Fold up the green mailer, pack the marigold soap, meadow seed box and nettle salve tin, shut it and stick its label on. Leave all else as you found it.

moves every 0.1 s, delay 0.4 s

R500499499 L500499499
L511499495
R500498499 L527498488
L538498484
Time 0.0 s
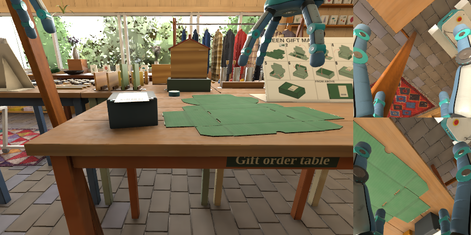C518 R548501327500600500400500492126t500427623i572500623m500572623r428500623e608458287 L434488318500600501600500508126t500573623i573500623m500427623r427500623e384448266 E495518

L541498483
L540498483
L540498483
L540499483
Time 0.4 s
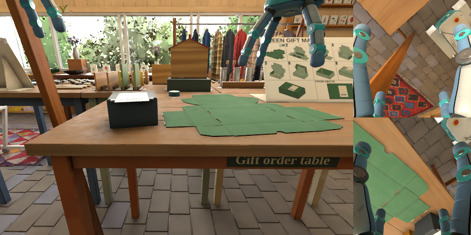C518 R548501326500600500400500492126t500427623i572500623m500572623r428500623e608458287 L442488315500600501600500508126t500573623i573500623m500427623r427500623e386447267 E495518

L540499483
L530499487e520493507
L513498494
L502498498
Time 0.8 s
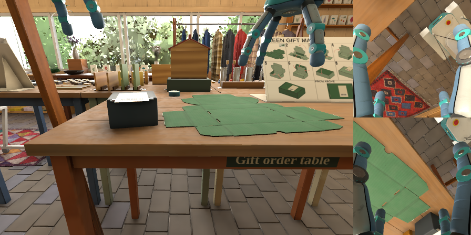C518 R548501326500600500400500492126t500427623i572500623m500572623r428500623e608458287 L459488307500600501600500508126t500573623i573500623m500427623r427500623e394445272 E495518

hold
hold
hold
hold
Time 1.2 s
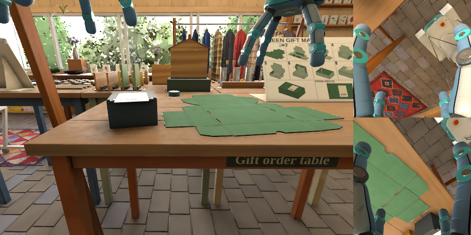C518 R548501326500600500400500492126t500427623i572500623m500572623r428500623e608458288 L469488303500600501600500508126t500573623i573500623m500427623r427500623e402443275 E495518

L500497499
hold
L500498498
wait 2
L500498499
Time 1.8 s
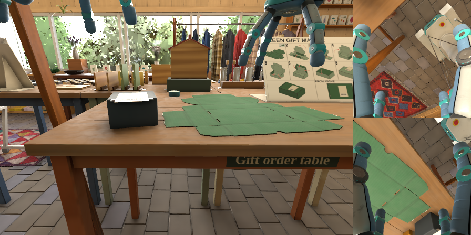C518 R548501326500600500400500492126t500427623i572500623m500572623r428500623e608458287 L469488303500600501600500508126t500573623i573500623m500427623r427500623e402443275 E495518

R500495499e500501501 L500495499e500500501
R500490499e500500501 L500490499e500497502
R500484499e499496501 L500485499e501493502
R500480499e499491501 L500480499e501488501
R500476499e498487500 L500476499e501484500
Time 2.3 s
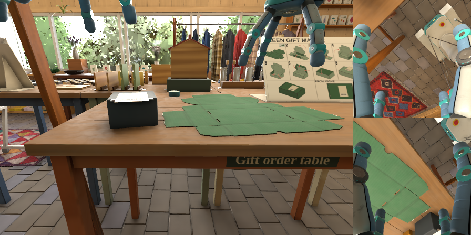C518 R548501326500600500400500492126t500427623i572500623m500572623r428500623e608458287 L469488303500600501600500508126t500573623i573500623m500427623r427500623e402443275 E495518

R500472499501500500500e498485500 L500472499501500500500e502482500
R500473499e498485500 L500473498e502482500
R500475499e498483500 L500475499e502482500
R500477499e498483500 L501477499e502482500
